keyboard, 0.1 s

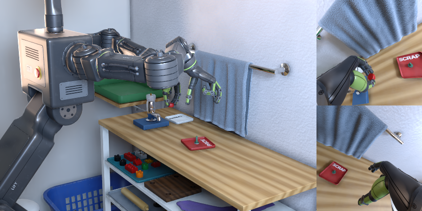R 158 460 1667, -1 100 0, 96 1 29, 93, tips 15 -7 124, 24 101 125, 7 101 126, -10 40 66, -22 39 60. L 52 535 1905, 0 100 1, -74 0 -67, 17, tips 15 -29 124, 23 -61 125, 6 -62 125, -9 -41 57, -21 -41 51. Base. Camera 681, 0 28 96, 100 0 0

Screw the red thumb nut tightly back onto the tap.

R> x1 L> a9 r8 w16 q9 x15 thumb 0 -2 -1 index 0 1 -1 middle 0 1 -1
